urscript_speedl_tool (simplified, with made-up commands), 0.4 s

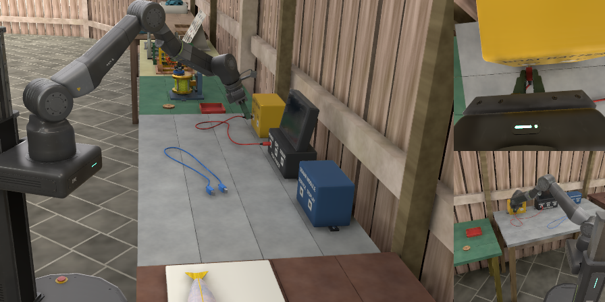R 101 625 2001, 43 90 7, 15 0 -99, 13. Base. Camera 679, 1 36 93, 100 -3 0

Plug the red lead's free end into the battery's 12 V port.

speedl(in_tool([0.009, 0.000, 0.005, 0.00, 0.00, 0.00]), a=5)
rq_move(255)
set_base([0.000, 0.000, 0.000])
